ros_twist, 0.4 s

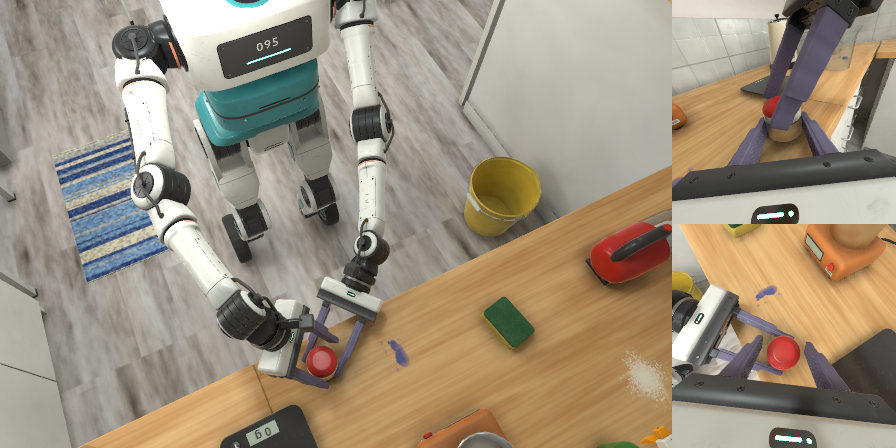R 732 -145 60, 33 42 -85, 79 -61 0, 78. L 726 -151 19, 62 -74 -27, -77 -64 0, 61. Camera 906 -221 1047, -40 20 -90, 44 90 1

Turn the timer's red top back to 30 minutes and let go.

right_twist: {linear: {x: 0.001, y: -0.003, z: -0.001}, angular: {x: 0.00, y: 0.00, z: 0.00}}
right_gripper: {position: 0.038}
left_twist: {linear: {x: 0.000, y: 0.000, z: 0.000}, angular: {x: 0.00, y: 0.00, z: 0.00}}
left_gripper: {position: 0.051}
